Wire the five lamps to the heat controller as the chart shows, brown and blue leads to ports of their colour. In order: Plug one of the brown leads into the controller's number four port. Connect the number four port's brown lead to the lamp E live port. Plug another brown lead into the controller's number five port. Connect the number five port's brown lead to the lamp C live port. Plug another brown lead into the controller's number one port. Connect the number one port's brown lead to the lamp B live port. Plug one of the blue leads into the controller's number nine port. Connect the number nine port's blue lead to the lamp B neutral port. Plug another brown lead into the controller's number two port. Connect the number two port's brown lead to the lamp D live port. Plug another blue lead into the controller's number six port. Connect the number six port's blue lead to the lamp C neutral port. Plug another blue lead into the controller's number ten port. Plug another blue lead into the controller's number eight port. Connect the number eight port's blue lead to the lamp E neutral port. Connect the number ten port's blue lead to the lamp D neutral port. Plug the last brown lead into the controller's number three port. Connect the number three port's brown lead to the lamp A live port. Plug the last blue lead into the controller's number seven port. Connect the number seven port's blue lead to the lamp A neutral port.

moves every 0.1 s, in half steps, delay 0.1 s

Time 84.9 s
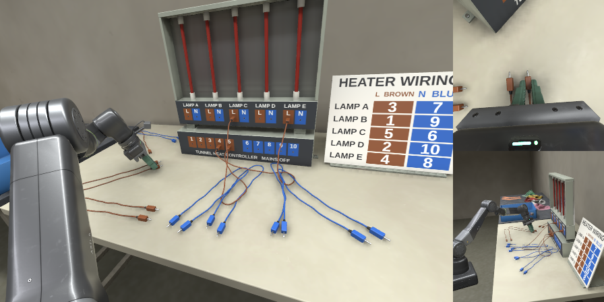C526 R420603436538591518542500409012e419525339

R504454499500496500500
R508438499500490500500
R522424497500482500500
R537420493500470500500
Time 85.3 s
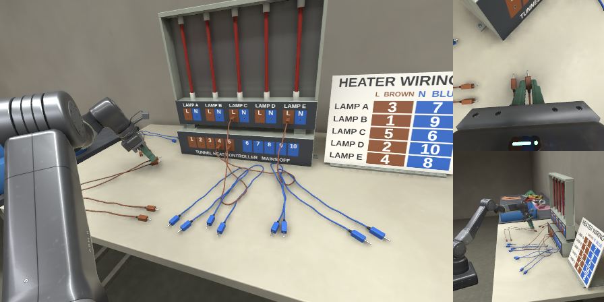C526 R421592436537591520548500412012e420522337

R558434484502458500500
R576456477502450500500
R580488482502448498500
R576520495502448498500
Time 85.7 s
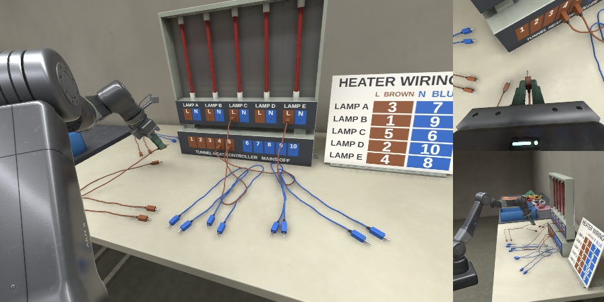C526 R437580432527590534577500437012e434504325

R563540515500454500500
R549544531500464500500
R531536536502476500500
R521520531502484500500
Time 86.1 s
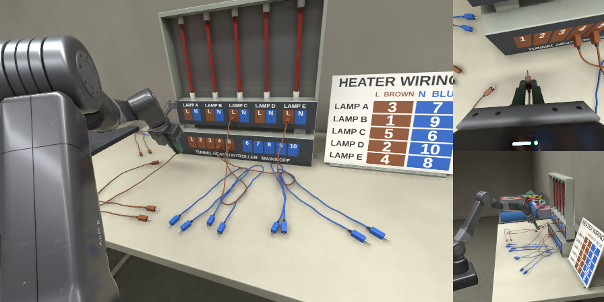C526 R447589437518590540591500459012e440504327

R513506520
R506502513500498500500
R503498508
R503500504
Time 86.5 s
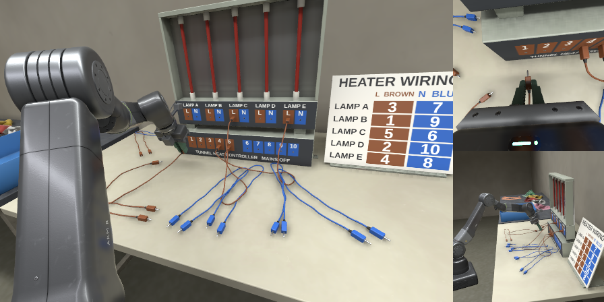C526 R450591442516590541593500464012e441507331

hold
R500498500500498500500
hold
R502498498
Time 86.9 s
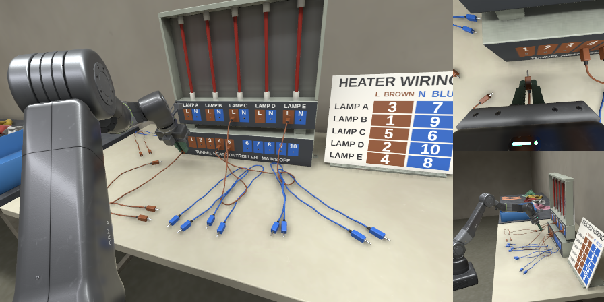C526 R450591443515590541594500465012e441508331

hold
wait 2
R508498517
R515500534
R515502536
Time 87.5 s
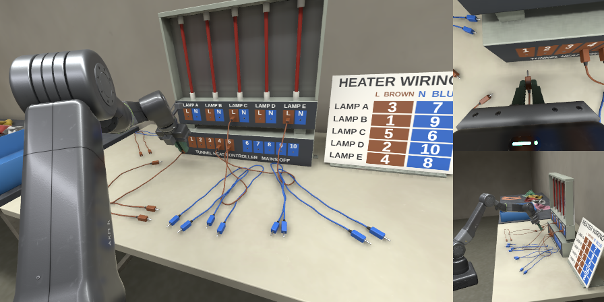C526 R450591444515590541594500465012e442509333

R512498529
R509496521
R508498515
R506498515
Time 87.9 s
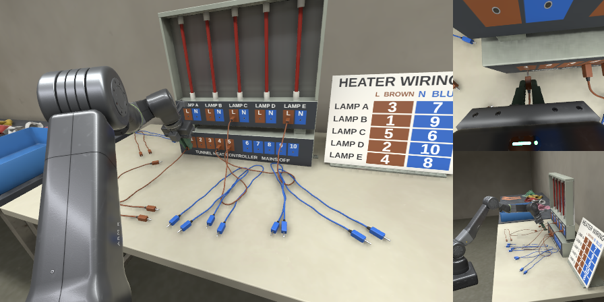C526 R453591452515590541594500465012e443515339

R508498517
R509498521
R509498521
R509500519
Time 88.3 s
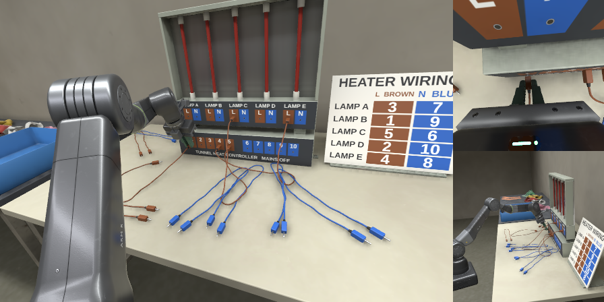C526 R454591454515591540594500465012e443518341

R506500513506500499500
hold
hold
R503498504502500500500
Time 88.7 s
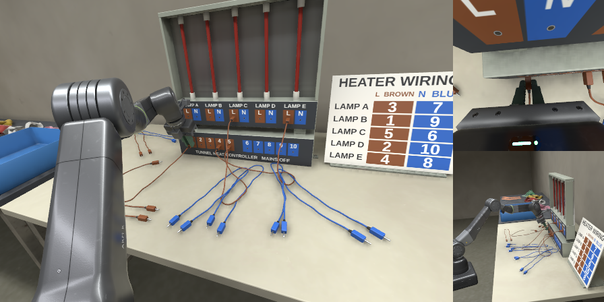C526 R454591455515591539594500465012e443519342

R500498498
R499498496502500500500
hold
hold
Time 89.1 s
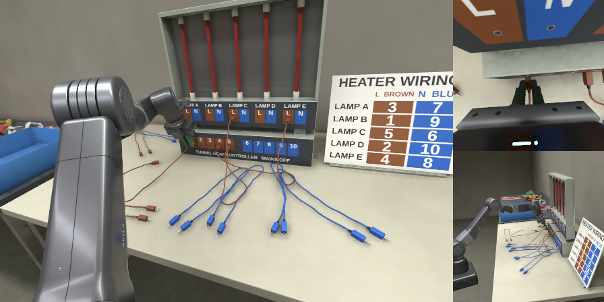C526 R454591455515591540594500465012e443518341

hold
hold
R502498498500500500515
hold
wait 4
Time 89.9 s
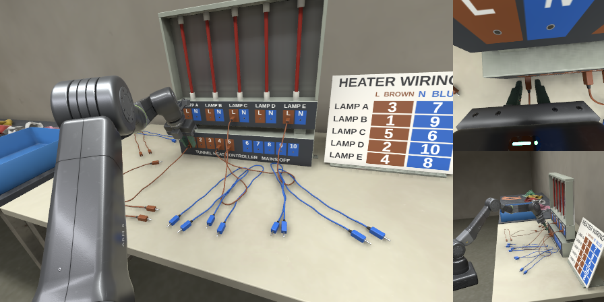C526 R454591455515591540594500465027e443518341

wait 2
R497492490
R493484479500502502500
R486470462500506500500
R479460449502510500500
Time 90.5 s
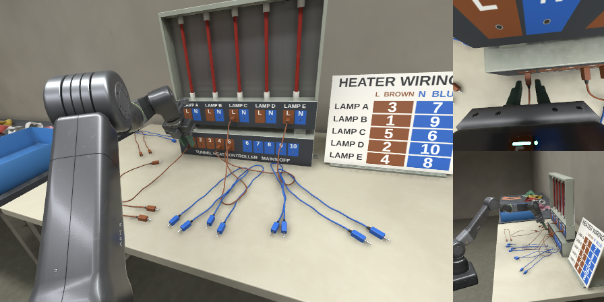C526 R453589452515591539593500463027e443516339

R464450434504520499500
R453446428504530497500
R439456444503542495500
R429474472505552495500
